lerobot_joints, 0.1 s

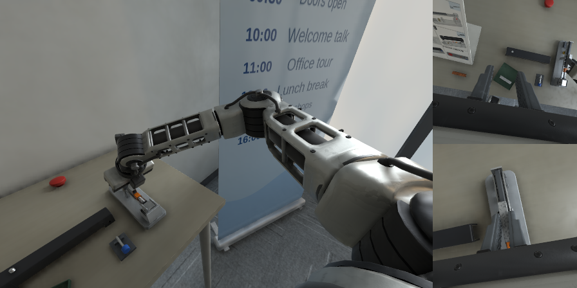R joints 93 28 -106 91 -119 56 63, 581 -80 828, 55 13 -83, 23 -97 0, 12. L joints 128 51 -86 121 -81 103 82, 389 201 1095, 46 11 -88, 23 -97 0, 36. Torso joints 312. Base. Camera 111 -56 1208, 67 -53 -52, -62 -78 0
{"right_j1.pos": 92.6, "right_j2.pos": 28.0, "right_j3.pos": -105.7, "right_j4.pos": 91.4, "right_j5.pos": -119.0, "right_j6.pos": 56.1, "right_j7.pos": 62.8, "right_grip.pos": 11, "left_j1.pos": 128.2, "left_j2.pos": 51.1, "left_j3.pos": -86.3, "left_j4.pos": 120.5, "left_j5.pos": -80.5, "left_j6.pos": 102.6, "left_j7.pos": 81.6, "left_grip.pos": 33, "t1.pos": 311.7, "forward.pos": 0.0, "left.pos": 0.0, "turn_left.pos": 0.0}

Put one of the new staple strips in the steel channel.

{"right_j1.pos": 91.7, "right_j2.pos": 27.9, "right_j3.pos": -106.0, "right_j4.pos": 91.0, "right_j5.pos": -120.0, "right_j6.pos": 55.5, "right_j7.pos": 63.3, "right_grip.pos": 7, "left_j1.pos": 128.2, "left_j2.pos": 51.1, "left_j3.pos": -86.3, "left_j4.pos": 120.5, "left_j5.pos": -80.5, "left_j6.pos": 102.6, "left_j7.pos": 81.6, "left_grip.pos": 33, "t1.pos": 311.8, "forward.pos": 0.0, "left.pos": 0.0, "turn_left.pos": 0.0}
